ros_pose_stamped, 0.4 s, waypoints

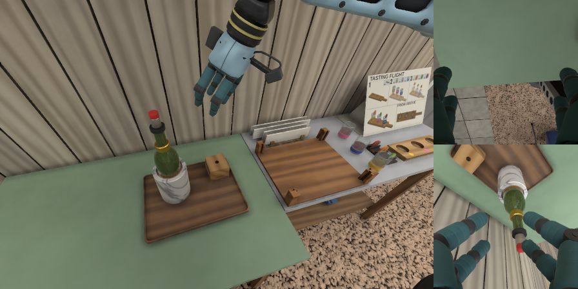R 473 -67 419, 20 34 -92, -81 58 5, 37, tips 18 -27 131, 19 27 131, -19 27 131, -19 -27 131. L 347 451 339, 0 0 -100, 0 -100 0, 112, tips 19 66 131, 19 -66 131, -19 -66 131, -19 66 131. Base. Head -10 44. Camera 134 -13 616, 71 -13 -69, -18 -98 0
right_pose: {position: {x: 0.4732, y: -0.0671, z: 0.4194}, orientation: {x: -0.443, y: 0.873, z: 0.111, w: 0.168}}
right_gripper: {position: 0.0373}
right_thumb: {thumb_x: 0.0185, thumb_y: -0.0269, thumb_z: 0.1306}
right_index: {index_x: 0.0186, index_y: 0.0266, index_z: 0.1311}
right_middle: {middle_x: -0.0186, middle_y: 0.0267, middle_z: 0.1312}
right_ring: {ring_x: -0.0186, ring_y: -0.0267, ring_z: 0.1312}
left_pose: {position: {x: 0.3474, y: 0.4513, z: 0.3391}, orientation: {x: 1.000, y: 0.000, z: -0.001, w: 0.001}}
left_gripper: {position: 0.1117}
left_thumb: {thumb_x: 0.0186, thumb_y: 0.0661, thumb_z: 0.1311}
left_index: {index_x: 0.0186, index_y: -0.0662, index_z: 0.1310}
left_middle: {middle_x: -0.0186, middle_y: -0.0661, middle_z: 0.1310}
left_ring: {ring_x: -0.0186, ring_y: 0.0661, ring_z: 0.1310}
base: {forward: 0.0000, left: 0.0000, turn_left: 0.000}
head: {pan: -0.182, tilt: 0.766}

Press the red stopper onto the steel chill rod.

finished: true
